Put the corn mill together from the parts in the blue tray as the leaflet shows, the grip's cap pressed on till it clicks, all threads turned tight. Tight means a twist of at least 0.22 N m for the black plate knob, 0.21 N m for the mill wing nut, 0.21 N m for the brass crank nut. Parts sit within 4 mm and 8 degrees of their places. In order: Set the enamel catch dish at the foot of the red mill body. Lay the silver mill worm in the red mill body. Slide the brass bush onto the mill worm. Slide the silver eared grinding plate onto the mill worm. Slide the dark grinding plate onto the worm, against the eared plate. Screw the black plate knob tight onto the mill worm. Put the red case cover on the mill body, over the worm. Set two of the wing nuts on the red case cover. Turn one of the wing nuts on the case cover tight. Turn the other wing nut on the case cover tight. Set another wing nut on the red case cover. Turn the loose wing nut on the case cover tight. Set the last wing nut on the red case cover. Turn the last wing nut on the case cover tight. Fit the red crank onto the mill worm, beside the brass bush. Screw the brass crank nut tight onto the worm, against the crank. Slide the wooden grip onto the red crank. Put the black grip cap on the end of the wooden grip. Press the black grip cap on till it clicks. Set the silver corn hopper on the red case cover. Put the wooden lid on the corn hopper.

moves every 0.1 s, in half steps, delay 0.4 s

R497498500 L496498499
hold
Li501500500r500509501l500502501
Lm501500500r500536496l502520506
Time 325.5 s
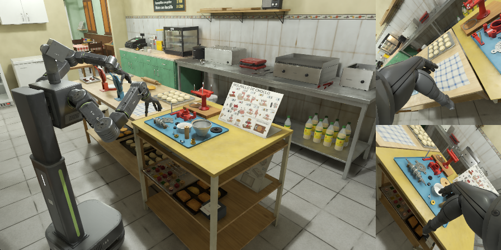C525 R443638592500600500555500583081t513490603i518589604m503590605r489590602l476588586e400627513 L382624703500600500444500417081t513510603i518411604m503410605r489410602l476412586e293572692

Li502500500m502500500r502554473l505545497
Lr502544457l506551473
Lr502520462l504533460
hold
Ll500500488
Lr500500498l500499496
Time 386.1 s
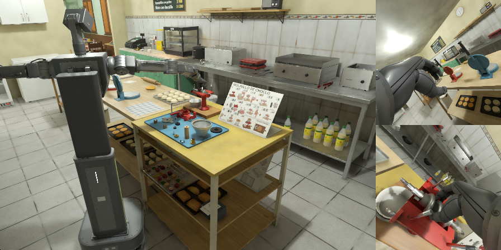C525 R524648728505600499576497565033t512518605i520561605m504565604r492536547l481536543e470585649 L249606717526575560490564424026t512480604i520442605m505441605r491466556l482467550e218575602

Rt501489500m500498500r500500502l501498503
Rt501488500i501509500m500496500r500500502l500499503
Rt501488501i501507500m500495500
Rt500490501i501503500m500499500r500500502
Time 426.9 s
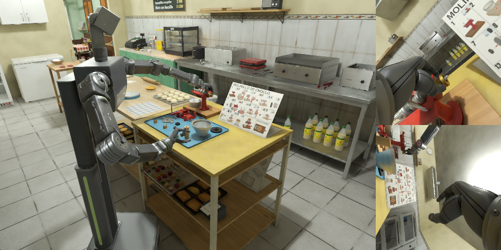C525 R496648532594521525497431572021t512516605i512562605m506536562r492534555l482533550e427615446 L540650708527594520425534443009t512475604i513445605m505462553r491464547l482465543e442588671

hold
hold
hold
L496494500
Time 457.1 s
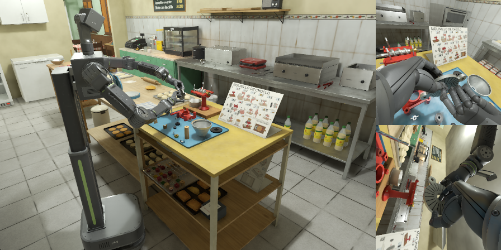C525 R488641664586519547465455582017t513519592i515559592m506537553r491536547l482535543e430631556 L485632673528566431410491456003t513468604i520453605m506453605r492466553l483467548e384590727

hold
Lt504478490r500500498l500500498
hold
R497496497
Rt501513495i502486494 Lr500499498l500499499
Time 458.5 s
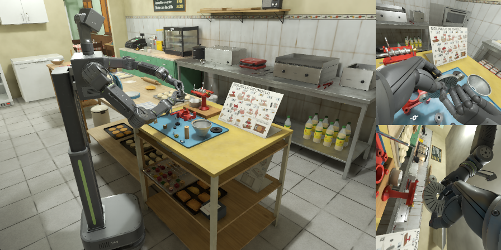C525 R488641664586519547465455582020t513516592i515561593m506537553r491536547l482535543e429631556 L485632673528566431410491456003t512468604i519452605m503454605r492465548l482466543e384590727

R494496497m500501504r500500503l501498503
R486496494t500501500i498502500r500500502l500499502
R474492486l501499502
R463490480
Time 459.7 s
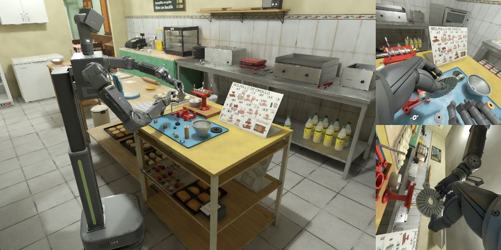C525 R478639659586519547465455582026t513513591i513567591m506537562r492534555l482533550e424634548 L484632673528566431410491456003t512468605i520453605m503454605r491465547l482465543e384590727

Lm500511494
Li499509496m497508496
R497498497
R499496490 Lt503477490i499509497m498509496
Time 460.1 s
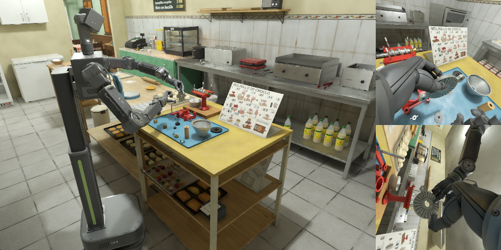C525 R474638657586519547465455582026t513513591i513566591m506537562r492534555l482533550e423634545 L485632673528567431410491456003t512468605i520453605m505454605r491464547l482465543e384590727

R504496480 Lt504477490m498511495
R510496464
R515498445
R521498426e479494448
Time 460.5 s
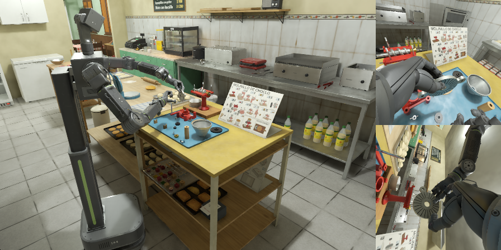C525 R474638657586519547465455582026t513513591i513566591m506537562r492534556l482533550e423634545 L485632673528566431410491456003t511469604i520454604m507453605r491464547l482465543e384590727

R526498410e485482437 Lt506478491m497512494
R527498412
R523498422
R516498441
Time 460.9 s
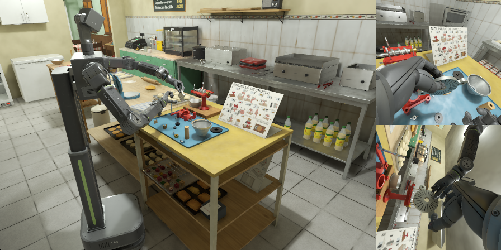C525 R476638650586520547465455582026t513513591i513566591m506537562r492534556l482533550e421633539 L485632673528566431410491456003t511468604i520454605m508452606r491464547l482465543e384590727

R510498461 Lt505477490i497510496m498513493
R505498479
hold
hold
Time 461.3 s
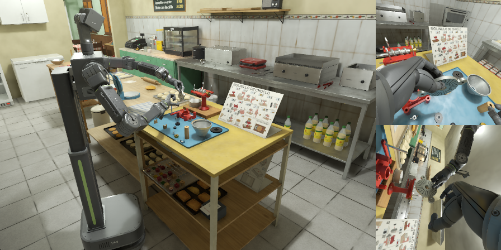C525 R480638638586519547465455582026t513513591i513566591m506537562r492534556l482533550e421629530 L484632673528567431410492456003t512468605i520454605m507453606r491464547l482465543e384590727

hold
R496498498 Lt506477490i499509496
hold
B499499495
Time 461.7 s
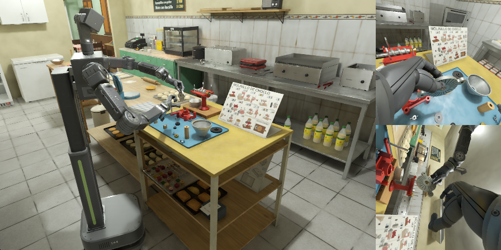C525 R482638633586519547465455582026t513513591i513566591m506537562r492534556l482533550e423625526 L485632673528567431410491456003t512469605i519454605m508453605r491464547l482465543e384590727

B496496481
B492493466
B490492460
L496494490 B492493466
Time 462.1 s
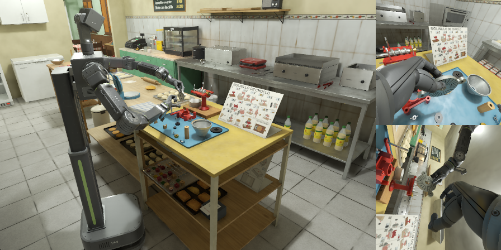C525 R482638633586519547465455582026t513513591i513566591m506537562r492534556l482533550e423625525 L485632673528567431410491456003t513469605i519454605m508453605r491464547l482465543e384590727

B496496482
B500498489
B502499483
B503499469
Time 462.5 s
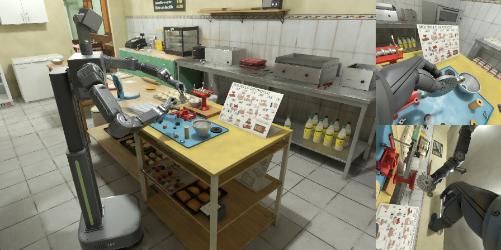C525 R482638615590519538473455585026t513513591i513566591m506537562r492534556l482533550e410625513 L488632654521567428407492465003t514469605i520453605m508454605r491464547l482465543e395590718

B504498456
B505496445
B506495436
B506495430
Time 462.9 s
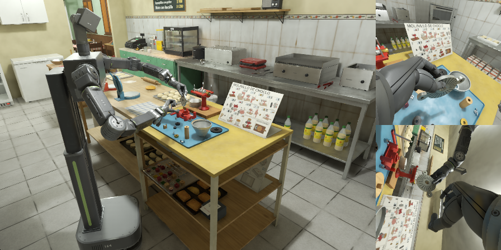C525 R482638609592519534477455586026t513513591i513566591m506537562r492534556l482533550e408625511 L490632648517566427405491469003t514469605i520453605m508454605r491464547l482465543e399590715

B507495427
Lt505477490m496513493 B507495427
B506495429
B506495434
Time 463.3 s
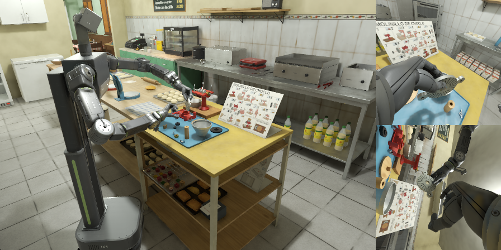C525 R483638585596519519491455589026t513513591i513566591m506537562r492534555l482533550e395625500 L498632622506567426401492485003t514469605i520453605m508454605r491464547l482465543e418590704

B505496442
B504497452
B503498463
B503499477
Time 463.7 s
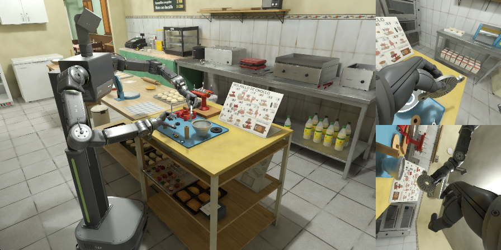C525 R479638553598520498511455589026t513513591i513566591m506537562r492534556l482533550e374625489 L502632586489566426401491507003t514469605i520453605m508454605r491464547l482465543e442590683

B501499490
hold
hold
hold
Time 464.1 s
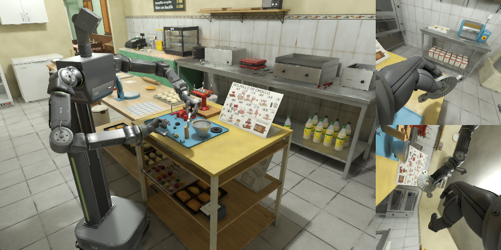C525 R472638531597519483524455586026t513513591i513566591m506537562r492534555l482533550e359625485 L499632560478567429403491522003t515469605i520453605m508454605r491464547l482465543e455590666

hold
hold
L496498512500496500500
L494496527502492500500
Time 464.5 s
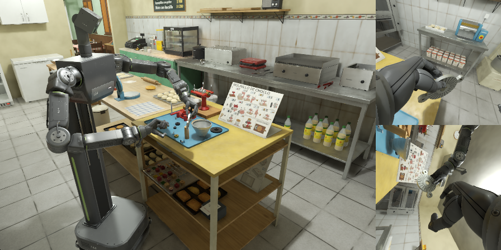C525 R471638529596519481526455586026t513513591i513566591m506537562r492534556l482533550e357625484 L499632558477567429403492524003t515469605i520453605m508455605r491464547l482465543e456590664

L492492558502482498500
L491490584504474499500
L491486612504466497500t503477490i499508497
L491486630506460499500
